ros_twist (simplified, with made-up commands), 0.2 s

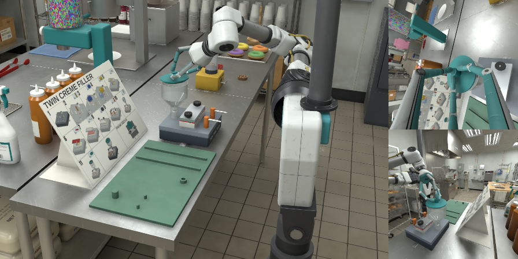R 464 -472 236, 67 -43 -61, -51 32 -79, 15, tips 0 -8 198, 15 8 199, -14 8 199. Base. Camera 101 1039 808, 16 -87 -46, -98 -20 2

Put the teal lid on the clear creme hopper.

twist: {linear: {x: 0.000, y: -0.002, z: -0.003}, angular: {x: 0.00, y: 0.00, z: 0.00}}
gripper: {position: 0.000}
thumb: {thumb_x: 0.000, thumb_y: 0.000, thumb_z: 0.000}
index: {index_x: 0.000, index_y: 0.000, index_z: 0.000}
middle: {middle_x: 0.000, middle_y: 0.000, middle_z: 0.000}
cmd_vel: {linear: {x: 0.000, y: 0.000}, angular: {z: 0.00}}
